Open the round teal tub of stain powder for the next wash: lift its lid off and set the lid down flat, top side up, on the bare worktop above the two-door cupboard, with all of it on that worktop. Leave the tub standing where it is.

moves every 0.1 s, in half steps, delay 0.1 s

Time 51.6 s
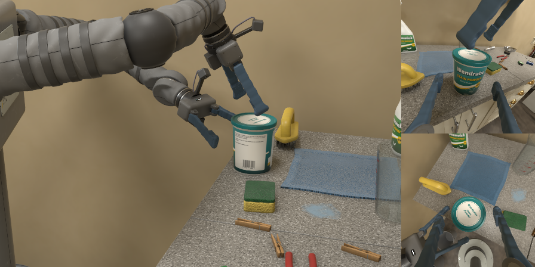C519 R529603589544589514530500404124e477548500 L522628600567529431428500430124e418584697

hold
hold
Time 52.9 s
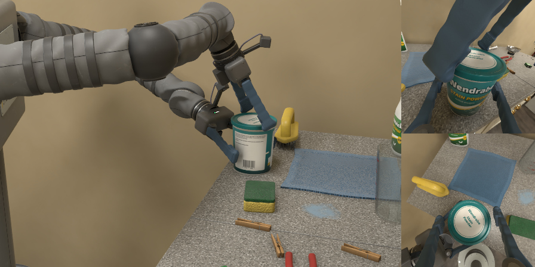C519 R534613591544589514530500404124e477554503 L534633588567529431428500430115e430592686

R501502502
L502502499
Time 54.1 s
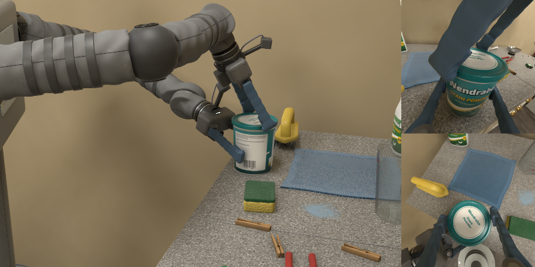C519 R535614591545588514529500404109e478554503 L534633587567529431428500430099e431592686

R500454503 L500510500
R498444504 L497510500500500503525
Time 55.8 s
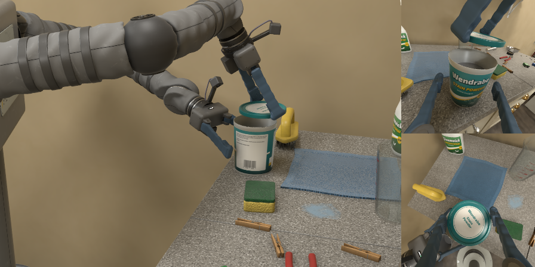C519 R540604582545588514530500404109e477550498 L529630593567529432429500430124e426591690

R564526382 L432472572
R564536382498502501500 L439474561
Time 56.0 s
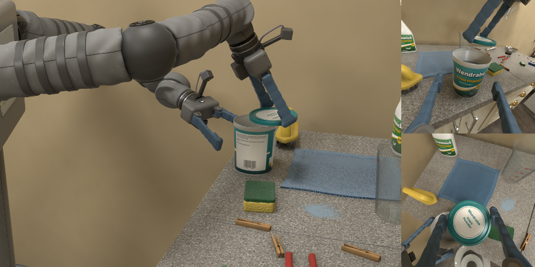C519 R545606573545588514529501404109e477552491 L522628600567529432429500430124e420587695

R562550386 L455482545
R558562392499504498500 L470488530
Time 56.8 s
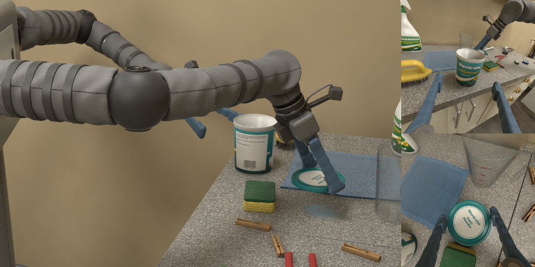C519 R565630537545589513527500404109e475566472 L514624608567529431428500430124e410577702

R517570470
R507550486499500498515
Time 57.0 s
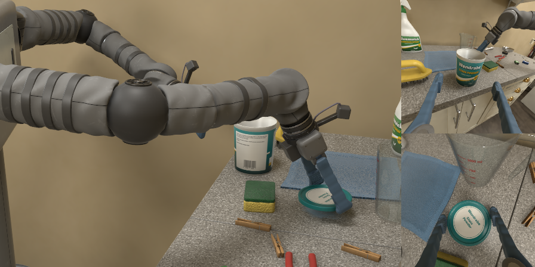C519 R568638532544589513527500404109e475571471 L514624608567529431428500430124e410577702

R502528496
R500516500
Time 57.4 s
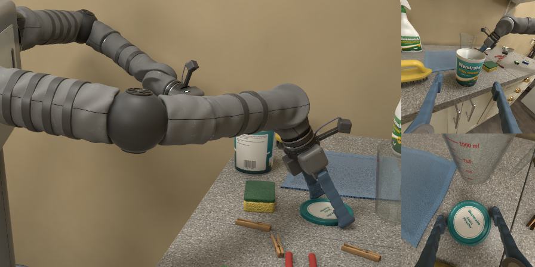C519 R568643531545589512527500404124e474575471 L514624608567529431428500430124e410577702

R500500500
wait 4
R496492498
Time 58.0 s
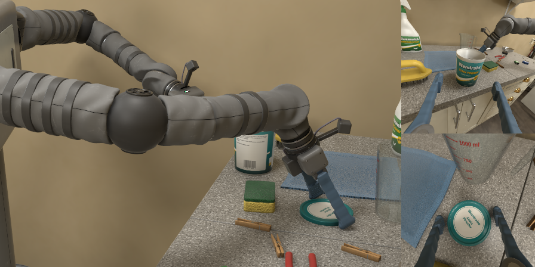C519 R568643531545589512527500404124e474575471 L514624608567529431428500430124e410577702

R492480496
R483460496
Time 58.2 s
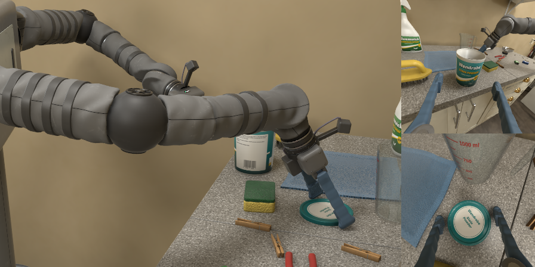C519 R568643531545588512527500404124e474575471 L514624608567529431428500430124e410577702

R476440494
R468420493
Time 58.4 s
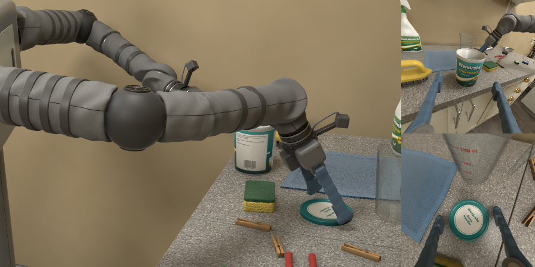C519 R566639531545588512527500404124e474573470 L514624608567529431428500430124e410577702

R464408491
R464410491
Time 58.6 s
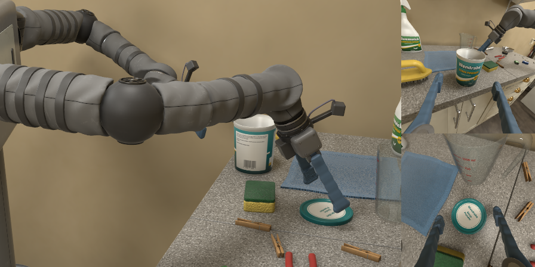C519 R564632530545588512527500404124e473569466 L514624608567529431428500430124e410577702

R468420493
R476440494
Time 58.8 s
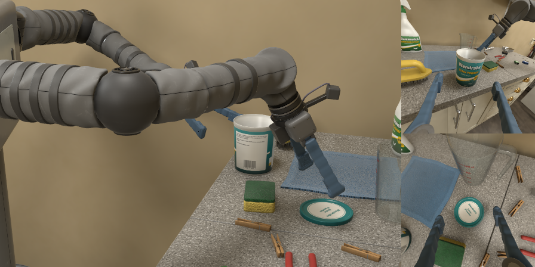C519 R560624529545588512527500404124e472564463 L514624608567529431428500430124e410577702

R483460496
R492480496
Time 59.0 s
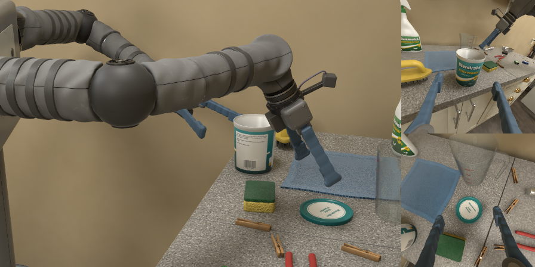C519 R558618529545588512527500404124e471561461 L514624608567529431428500430124e410577702

R496492498
hold
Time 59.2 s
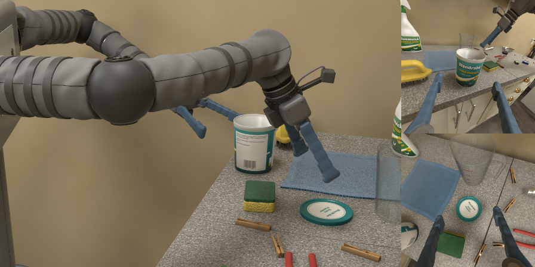C519 R558617528545588512527500404124e470559460 L514624608567529431428500430124e410577702

hold
hold
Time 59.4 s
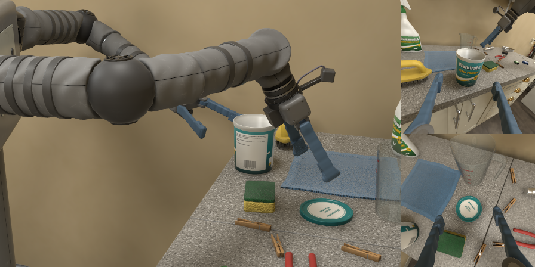C519 R558617528545588512527500404124e470559460 L514624608567529431428500430124e410577702

hold
hold
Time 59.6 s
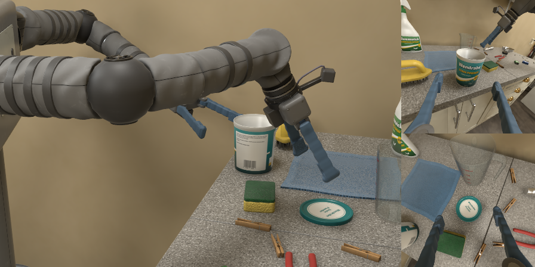C519 R558617528545589512527500404124e470559460 L514624608567529431428500430124e410577702

hold
hold
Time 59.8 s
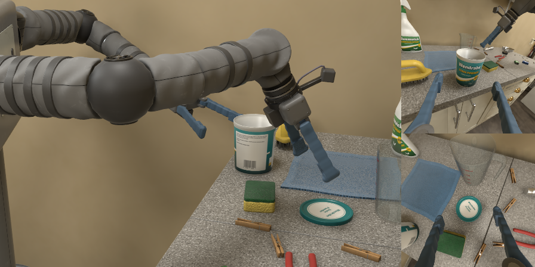C519 R558617528545589512527500404124e470559460 L514624608567529431428500430124e410577702

hold
hold
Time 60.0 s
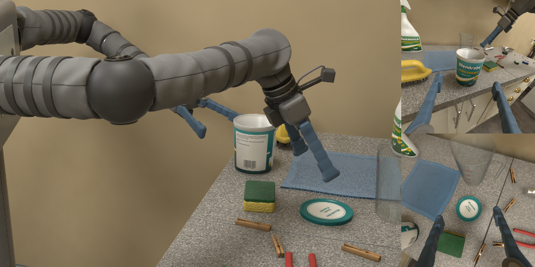C519 R558617528545589512527500404124e470559460 L514624608567529431428500430124e410577702

done
